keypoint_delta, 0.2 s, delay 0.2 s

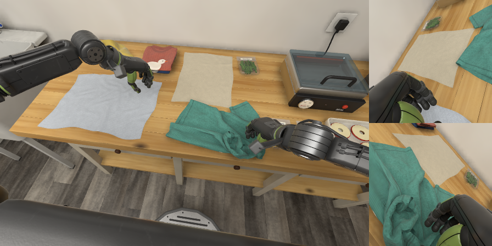R 228 517 267, 1 100 0, -18 0 98, 30, tips 15 24 124, 21 69 125, 4 69 125, -13 70 122, -28 72 109. L -151 452 456, 1 100 0, -73 1 -68, 26, tips 15 -26 124, 21 -66 125, 4 -67 125, -12 -67 122, -28 -69 110. Base. Head 8 56. Camera 1427, 0 83 55, 100 0 0

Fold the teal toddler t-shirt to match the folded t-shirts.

R518456511507500507492501493t500500500i500500500m500500500r500500500l500500500 L500500500t500500500i500500500m500500500r500500500l500500500 E499500
